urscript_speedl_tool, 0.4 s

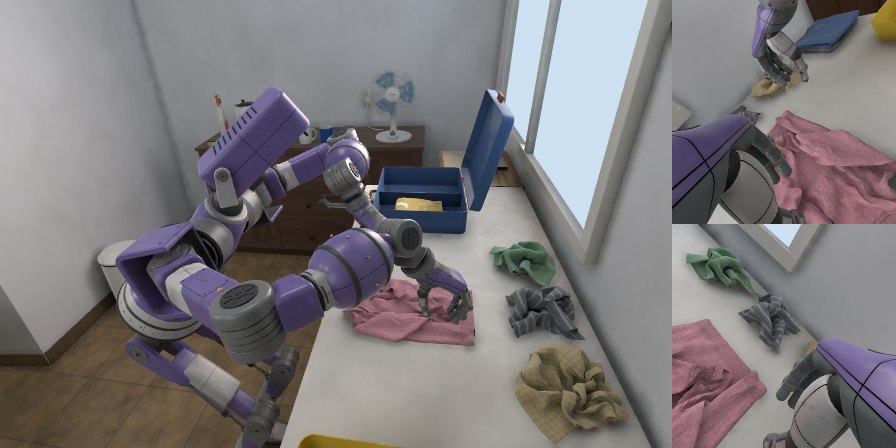R 174 568 613, -5 100 0, 100 5 8, 36, tips 15 22 124, 21 72 125, 4 73 125, -13 73 122. L 59 557 795, -3 100 3, -82 -4 57, 36, tips 15 -21 124, 21 -72 125, 4 -73 125, -12 -73 121. Base. Camera 690, -4 49 87, 100 7 0

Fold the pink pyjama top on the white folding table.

speedl(in_tool([0.027, 0.109, 0.084, -0.08, 0.01, 0.29]), a=5) # right
rq_move(159) # right
set_thumb([0.000, 0.000, 0.000]) # right
set_index([0.000, 0.000, 0.000]) # right
set_middle([0.000, 0.000, 0.000]) # right
set_ring([0.000, 0.000, 0.000]) # right
speedl(in_tool([0.164, -0.067, 0.080, 0.08, 0.01, -0.29]), a=5) # left
rq_move(157) # left
set_thumb([0.000, 0.000, 0.000]) # left
set_index([0.000, 0.000, 0.000]) # left
set_middle([0.000, 0.000, 0.000]) # left
set_ring([0.000, 0.000, 0.000]) # left
set_base([0.000, 0.000, 0.000])
